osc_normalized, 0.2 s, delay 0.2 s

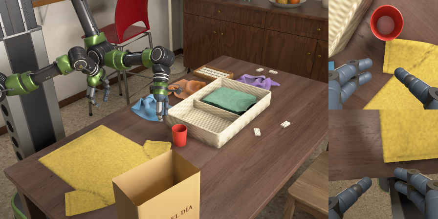R 282 141 132, 0 0 -100, 0 -100 0, 34, tips 0 -26 146, 12 25 147, -12 25 147. L 580 219 133, 0 0 -100, 53 -85 0, 34, tips 0 26 145, 12 -25 146, -12 -25 146. Base. Camera 1406 -639 864, -59 63 -51, 74 67 -4

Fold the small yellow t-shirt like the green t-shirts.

[0.000, 0.000, -0.090, 0.000, 0.000, 0.000, 0.47, 0.000, 0.000, 0.000, 0.000, 0.000, 0.000, 0.000, 0.000, 0.000, 0.000, 0.000, -0.093, 0.000, 0.000, 0.000, 0.46, 0.000, 0.000, 0.000, 0.000, 0.000, 0.000, 0.000, 0.000, 0.000, 0.000, 0.000, 0.000]
